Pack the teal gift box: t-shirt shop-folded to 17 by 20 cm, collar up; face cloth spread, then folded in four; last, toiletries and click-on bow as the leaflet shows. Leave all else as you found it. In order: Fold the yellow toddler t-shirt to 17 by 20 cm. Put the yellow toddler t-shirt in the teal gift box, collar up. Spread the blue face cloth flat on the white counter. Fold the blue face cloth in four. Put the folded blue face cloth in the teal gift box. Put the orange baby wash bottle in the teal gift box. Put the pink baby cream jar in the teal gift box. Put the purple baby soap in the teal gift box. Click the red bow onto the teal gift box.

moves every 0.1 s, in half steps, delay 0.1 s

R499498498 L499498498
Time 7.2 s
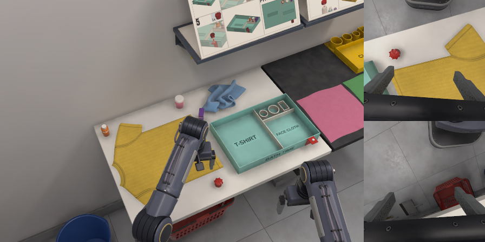C552 R585782374500600500400500490110e594740299 L502785415500600500400500490110e472751347

R499494498 L499494498
R499484498e500486500 L499484498e500486500
R497470499e500468500 L497470499e497468499
R497458497e500458500 L497458497e498458501
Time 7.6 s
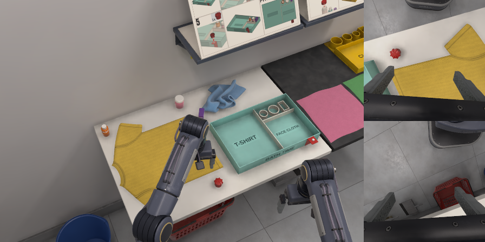C552 R585779375500600500400500490110e594739299 L502783415500600500400500490110e473750347

R499450496e501458502 L499450496e503462503
R499446498e500460504 L499446498e506464504
R499452498e499460503 L499454498e503462503
R497458499e501460502 L497460499e501460502
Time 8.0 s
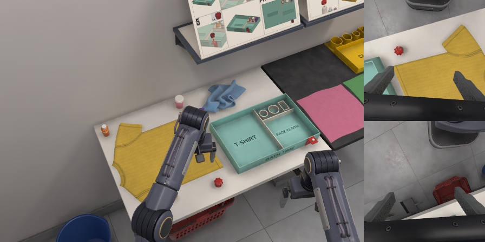C552 R585768375500600500400500490110e594730299 L502772415500600500400500490110e473742347

R499460498e500460500 L497458499e500460500
R499460498e500460500 L499458498e500460500
R499458496e500458500 L499458498e500460500
R497458497e500458500 L499460498e500458500
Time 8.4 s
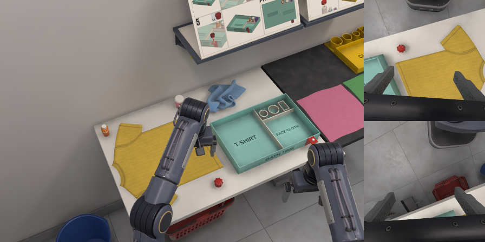C552 R585760375500600500400500490110e594721299 L502763415500600500400500490110e473733347

R497458499e500458500 L499458496e498458501
R499460498e500460500 L499460496e498460501
R499464498e500460500 L497464499e497458499
R499476496e499466498 L497478499e497462497
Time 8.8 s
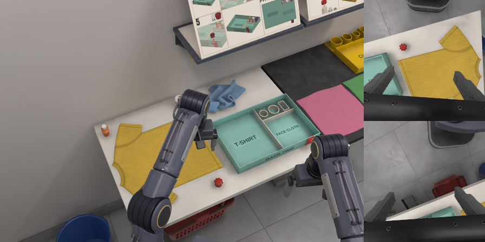C552 R585751375500600500400500490110e594712299 L502754415500600500400500490110e473724347

hold
hold
hold
hold
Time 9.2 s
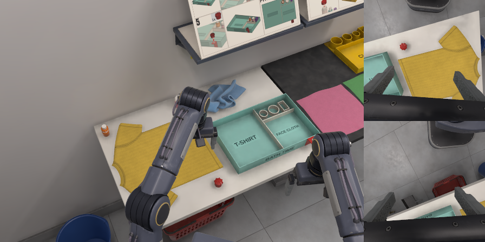C552 R585749374500600500400500490110e594708299 L502753415500600500400500490110e472719347

hold
B501499501
B507495507
L499498498 B518489517
B529482528
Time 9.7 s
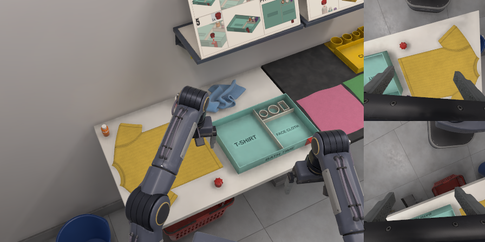C552 R584749377500600500401500489110e594708301 L501752416500600500401500489110e473719348

B538477536
B545473543
B550470547
B554468551
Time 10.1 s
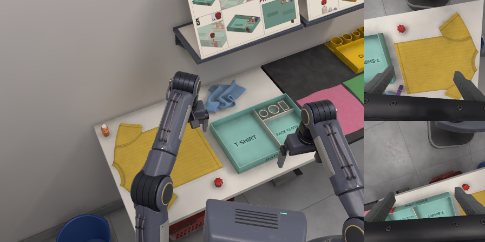C552 R582749404500600500403500477110e600708325 L495753433500600500403500477110e474719360

B553469550
B551471548
B545474543
B537477536
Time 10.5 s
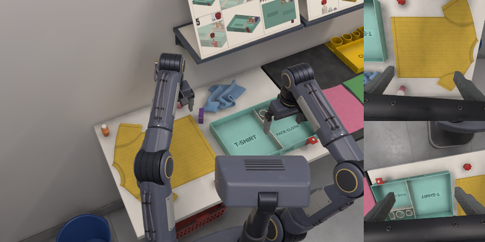C552 R574749437500600500407500463110e604708362 L484753453500600500407500463110e474719377

B528483527
B518489518
hold
hold
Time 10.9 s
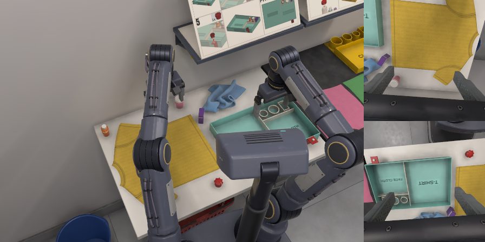C552 R568749452500600499410500456110e604708383 L477753461500600499410500456110e473718386

hold
hold
R496500501500498500494 L499500496500502500494
R485500493500486500500 L497500474500514500500
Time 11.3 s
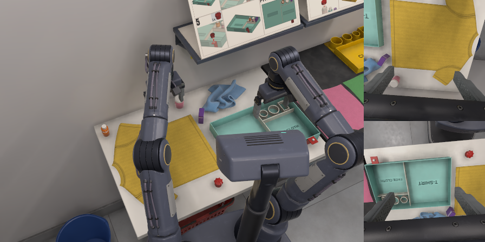C552 R569749451500600500410500456110e603708383 L477753461500600500410500457110e473719387

R471500485500474500488 L496500450500526500488
R465504485500470500500 L493504441500530500500
R464508488500470500494 L494508443500530500482
R466512489500470500500 L494510445500530500500
